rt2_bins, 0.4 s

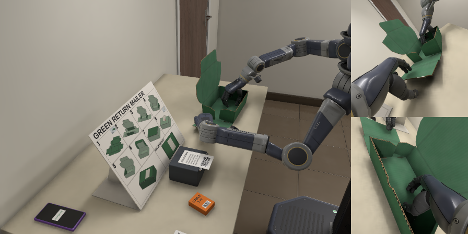R 558 -75 17, 0 0 -100, 81 59 0, 35, tips 14 22 123, 23 72 125, 6 73 124, -10 41 64, -21 39 58. L 580 235 34, 24 -44 -86, -41 76 -50, 60, tips 15 -9 124, 23 -84 125, 6 -84 125, -10 -40 66, -22 -39 59. Base. Camera 202 1236 742, 40 -76 -51, -89 -46 -2

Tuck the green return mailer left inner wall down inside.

0 128 128 128 128 128 128 154 128 128 128 128 128 128 128 128 128 128 128 129 128 128 129 128 117 128 128 128 128 95 128 128 128 128 128 128 128 128 128 128 128 128 128 128 128 128 128 128
